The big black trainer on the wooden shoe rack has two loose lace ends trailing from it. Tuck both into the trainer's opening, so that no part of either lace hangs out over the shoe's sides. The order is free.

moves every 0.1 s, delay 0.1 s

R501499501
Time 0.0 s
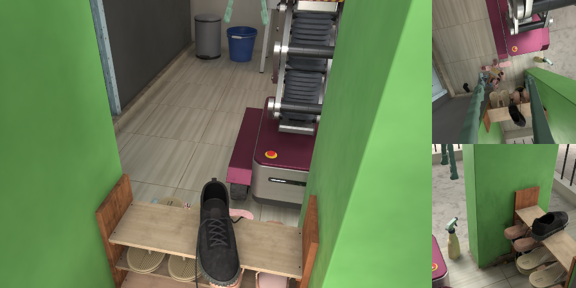C533 R523557499499600500597501477096e543406520

R500501501
R500506502e501514488
R500512502e501520489
R500518502e501526489
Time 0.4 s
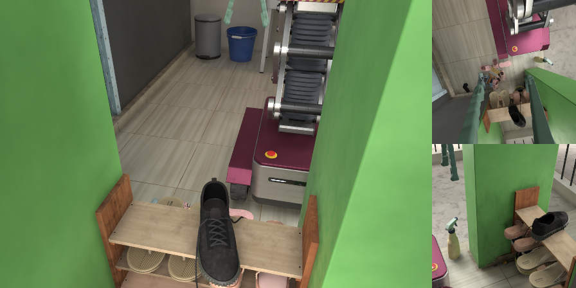C533 R523559499499600500597501477096e543407520

R500522501e500529487
R500524501e499531486
R500521501e501529488
R500521502e501529489
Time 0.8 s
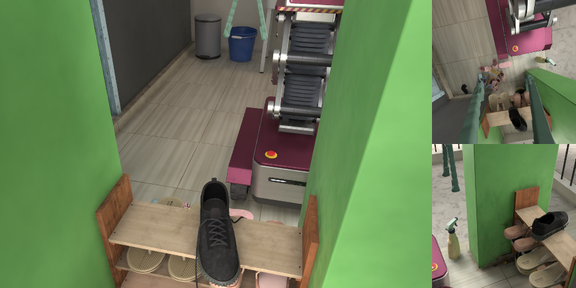C533 R523569499499600500597501477096e542417519

R500521502e502528489
R500520501e502528489
R500520501e502528489
R500520501e502528489
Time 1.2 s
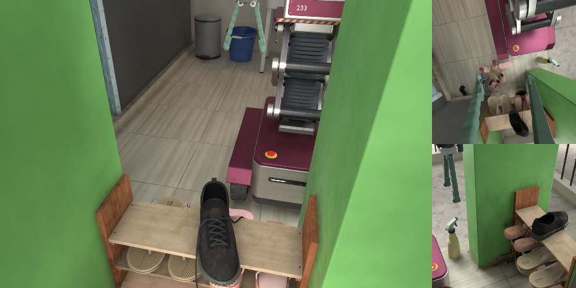C533 R523579499499600500597501477096e542428519

R500520501e502528489
R500520501e501528489
R500520501e501527490
R500520501e501527490
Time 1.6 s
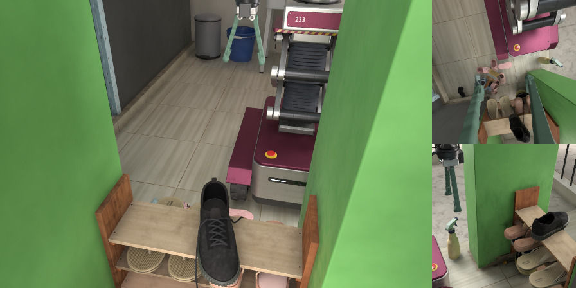C533 R523588499499600500597501477096e542438519

R500520501e501528489
R500519501e502526489
R500515501e504524491
R500510502e505519493
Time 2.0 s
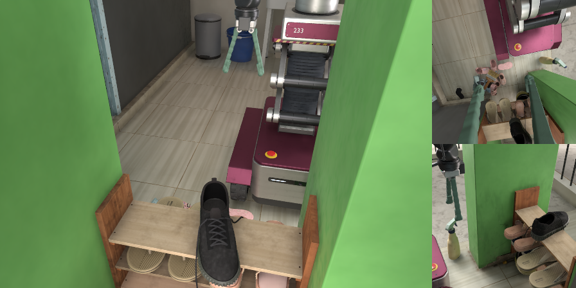C533 R523596499499600500597501477096e542444519

hold
R500500501
hold
hold
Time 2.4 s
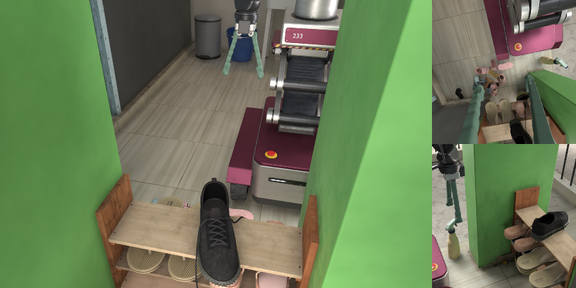C533 R523598499499600500597501477096e543447520

hold
R500505494499493502497
R500510486498485504492
R499514479497478505500
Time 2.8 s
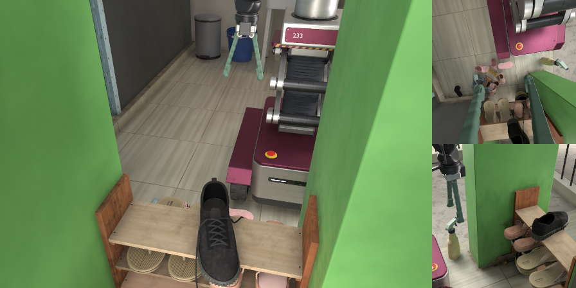C533 R523600496497600499599503487088e543449517

R498517474496473507496
R499518472496471507500
R500518471496470508495
R499518471495470508500
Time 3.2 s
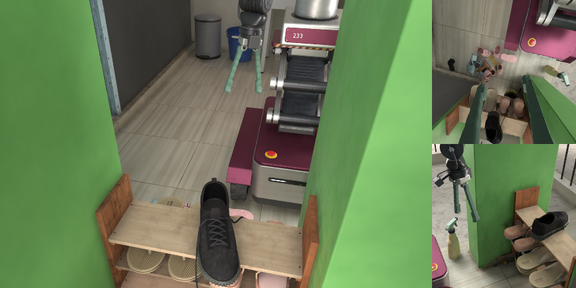C533 R522607485490599492596512524080e544454510

R499519471495470508495
R499518472496471508500
R499518471497471509495
R499518471497472511500
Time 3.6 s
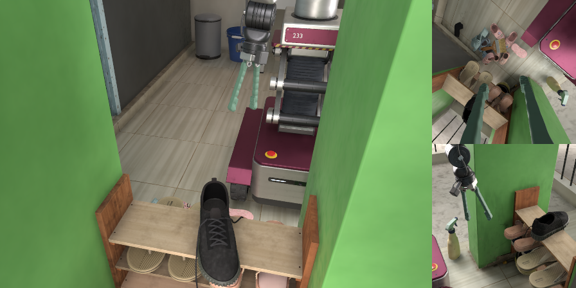C533 R521615472484597481574525562070e547463499

R499518471497471512495
R499518471498471512500
R499518472498472513495
R499519472498472513500
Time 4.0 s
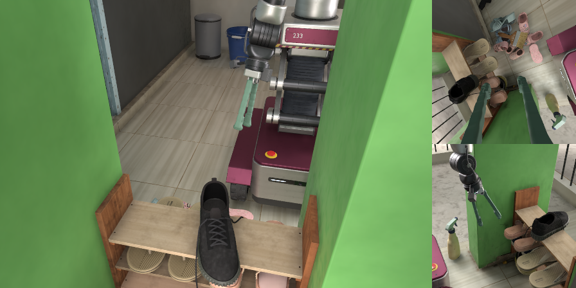C533 R520623459479593470536536586060e556474486

R500519472498473514495
R500521472498474515500e533548473
R501523472499474517494e537552475
R500524471499475519500e541558478
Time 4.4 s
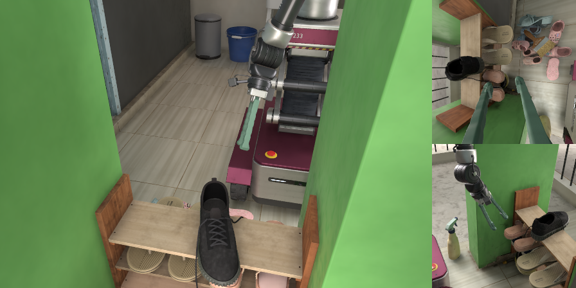C533 R520632446475588459491540591050e569490475

R500525469499476520494
R501526468499477521500
R500526468499478521494
R500527468499478521500
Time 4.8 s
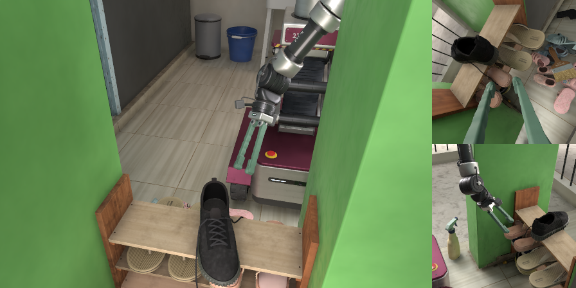C533 R520643432467579448448531580038e587513467

R500526468499478521494
R500524469499479520500
R500523471499480519500
R500518479498484515500
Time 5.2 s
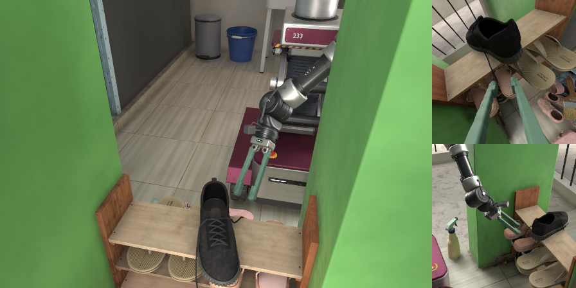C533 R521655417465569437418510557030e602540469

R501511488498490510500
R500504495499496505500
R499501499499499501497
R499499500499500500500
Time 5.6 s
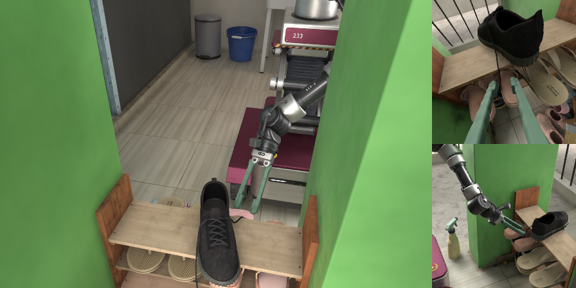C533 R521659412465564432411500545029e606555473

hold
hold
hold
hold
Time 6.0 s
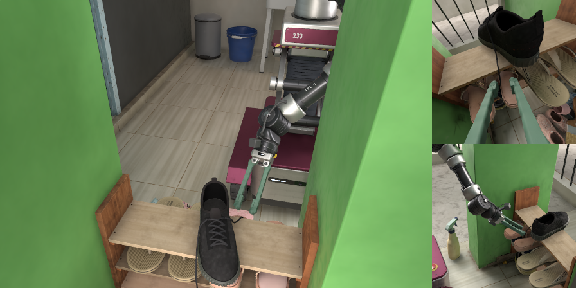C533 R521659412465564431411500545027e605555474

R500499502
R499498502
R500497502
hold
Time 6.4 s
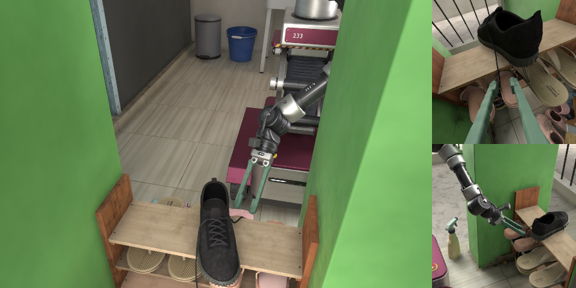C533 R521659412465564432411500545027e605555474

hold
hold
R499502496500498500500
R498506491499495500500
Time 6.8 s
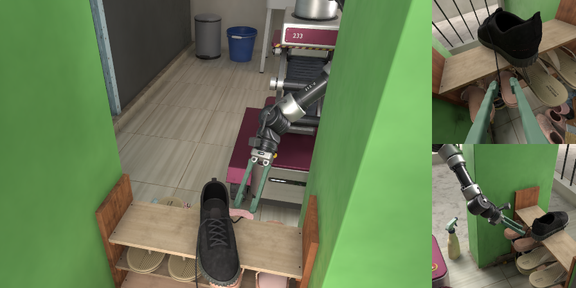C533 R521659412466564431411500545027e606555473

R498509487499493500500e471510501
R499510485499491501497e463508500
R498509483498491501500e461508502
R498509485499492500500e461510503
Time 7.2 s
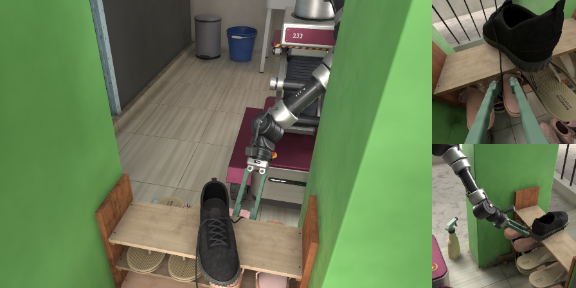C533 R520663406472563427406499535024e597557474

R498506489499493500500
R499503493499495500500
R501501497
hold
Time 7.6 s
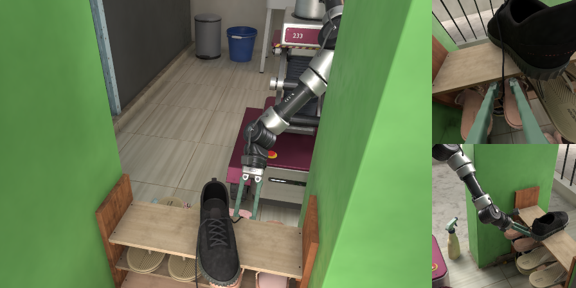C533 R519666401479562424404500527024e587559475

R500499502
R500499502500500500476
hold
hold
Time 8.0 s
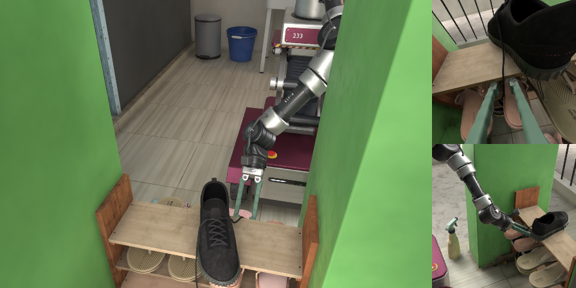C533 R519666401479562424404500527016e587559475

hold
hold
hold
R502494505
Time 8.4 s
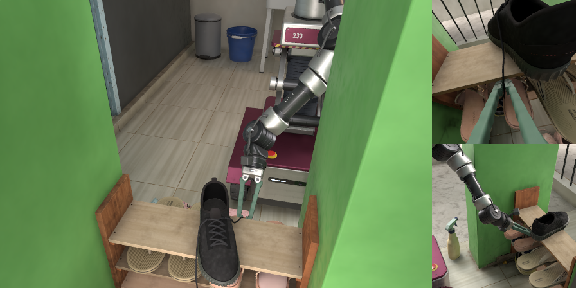C533 R519666401479562424404500527000e587559475

R503489510
R504483514500499499500
R504479516
R500473515501498500500
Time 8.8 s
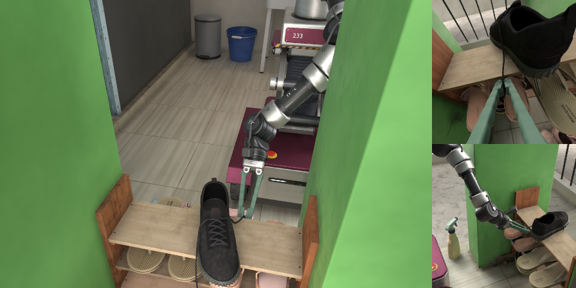C533 R520661405480562424403500526000e590556473

R495467511502497500500
R489461507502496499500
R486457505503496499500
R484455503503495499500
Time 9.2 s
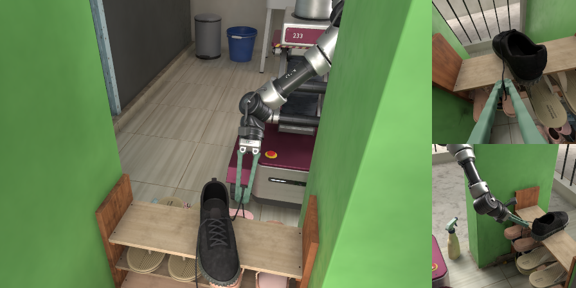C533 R517646410483564425402500522000e591545470

R484455501503495499500
R482457498503495499500
R482458493503495499500
R481459489503495499500
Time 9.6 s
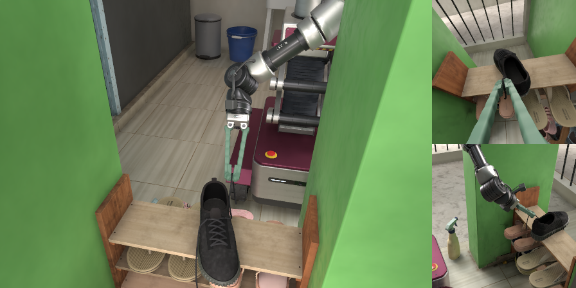C533 R510628409489567427401500515000e586530467

R482460486503495500500
R481462486503496500500
R483465487503496500500
R487473490502497500500
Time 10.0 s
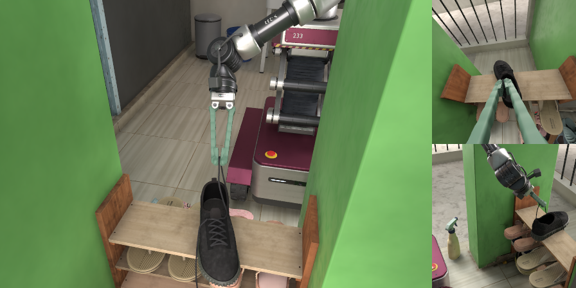C533 R501611403494571430400500508000e578518468

R493483494501498499500
R497491498
hold
hold
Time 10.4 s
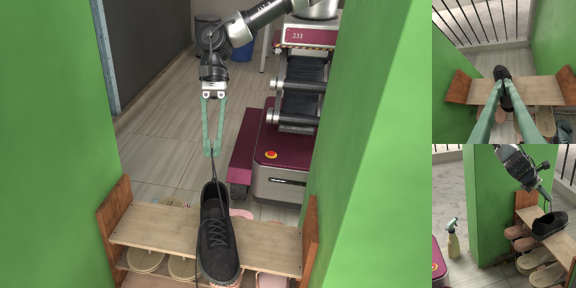C533 R498605400497572431400501505000e574514469

hold
hold
hold
hold
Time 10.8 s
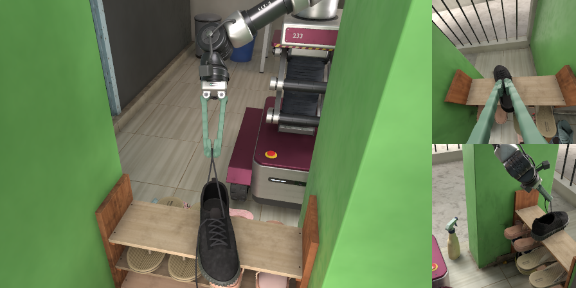C533 R498605400497572431400501505000e574514469

R501499501
hold
hold
R501499502
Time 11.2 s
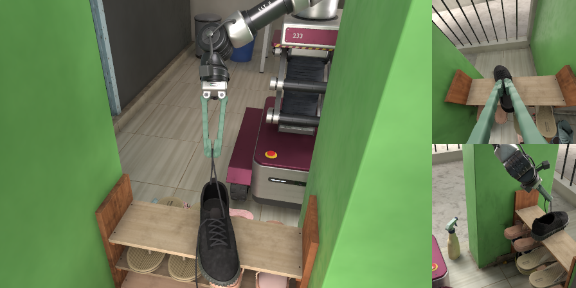C533 R499605400497572431400501505000e574514469

hold
hold
hold
hold
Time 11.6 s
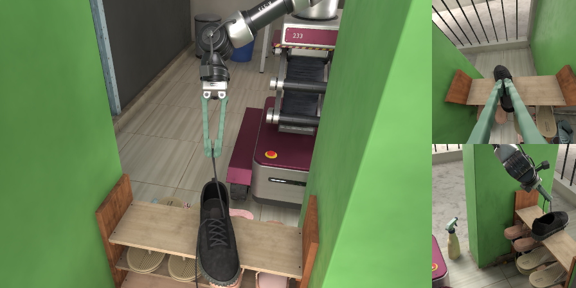C533 R499605400497572431400501505000e574514469

hold
hold
hold
hold
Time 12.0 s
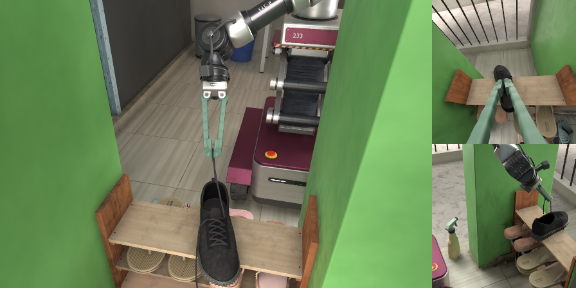C533 R499605400497572431400501505000e574514469

hold
hold
hold
hold
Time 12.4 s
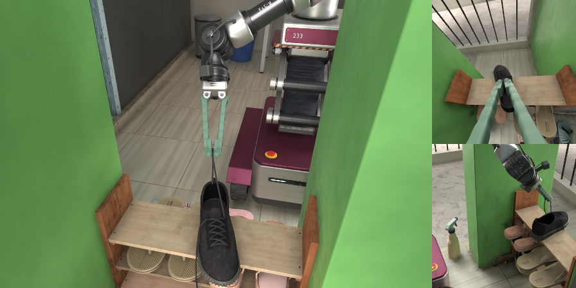C533 R499605400497572431400501505000e574514469

hold
hold
hold
hold
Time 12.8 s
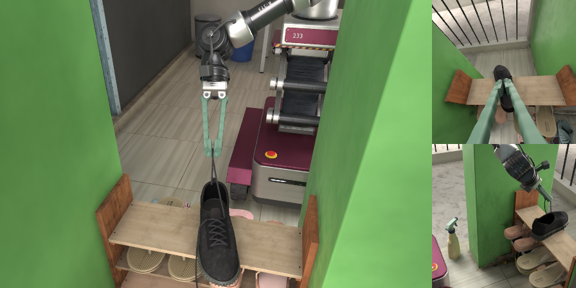C533 R499605400497572431400501505000e574514469

hold
hold
hold
hold
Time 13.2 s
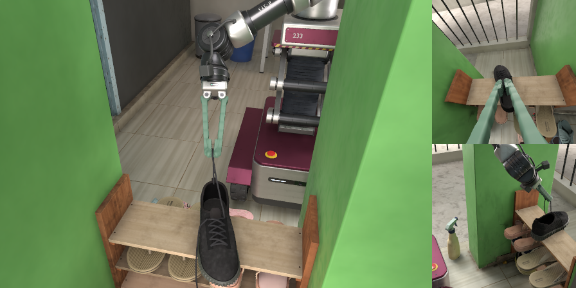C533 R499605400497572431400501505000e574514469

hold
hold
hold
hold
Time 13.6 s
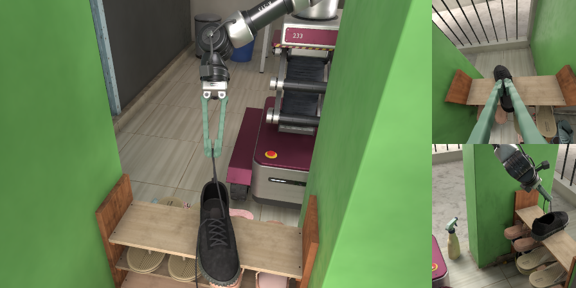C533 R499605400497572431400501505000e574514469

hold
hold
hold
hold
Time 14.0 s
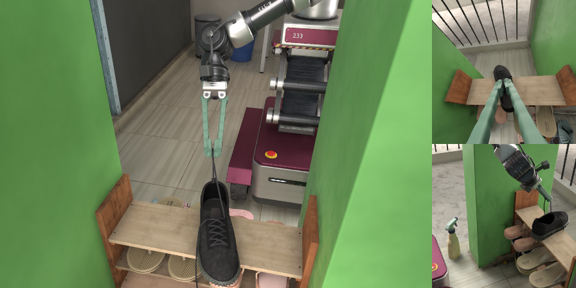C533 R499605400497572431400501505000e574514469

hold
hold
hold
hold
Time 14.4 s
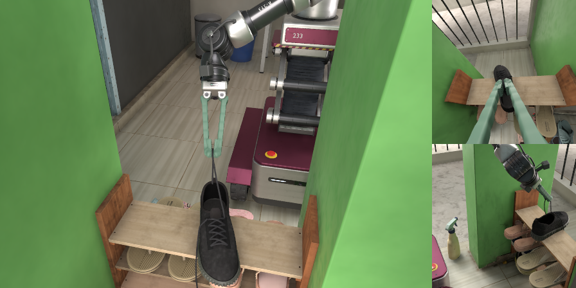C533 R499605400497572431400501505000e574514469

hold
hold
hold
hold
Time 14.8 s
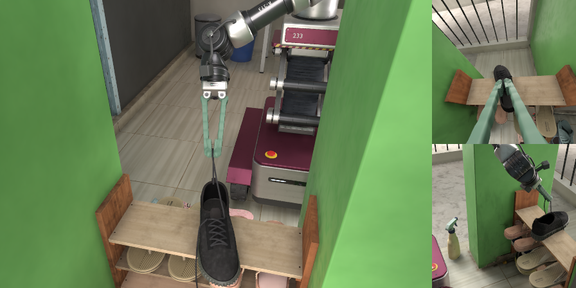C533 R499605400497572431400501505000e574514469

hold
hold
hold
hold
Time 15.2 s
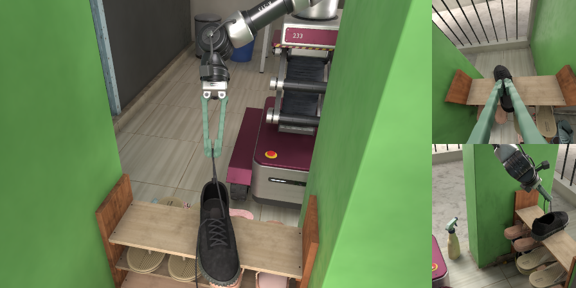C533 R499605400497572431400501505000e574514469

hold
hold
hold
hold
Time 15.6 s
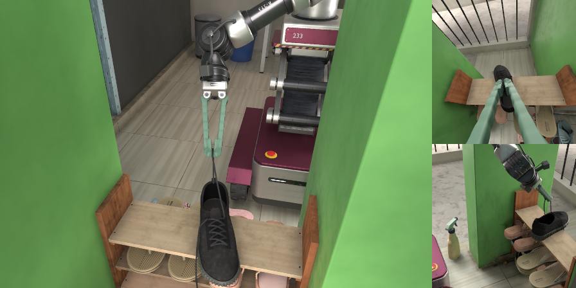C533 R499605400497572431400501505000e574514469

hold
hold
hold
hold
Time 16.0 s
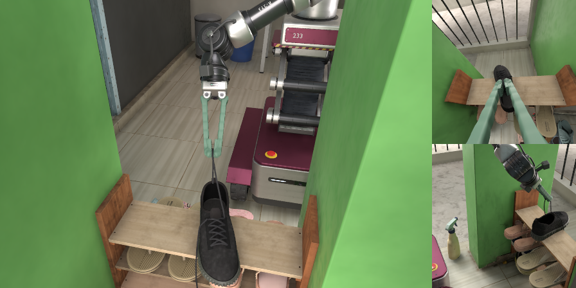C533 R499605400497572431400501505000e574514469

hold
hold
hold
hold
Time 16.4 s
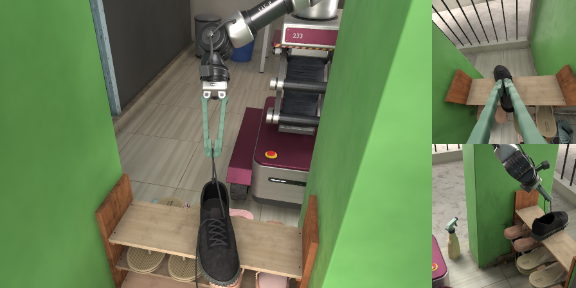C533 R499605400497572431400501505000e574514469

hold
hold
hold
R501506501
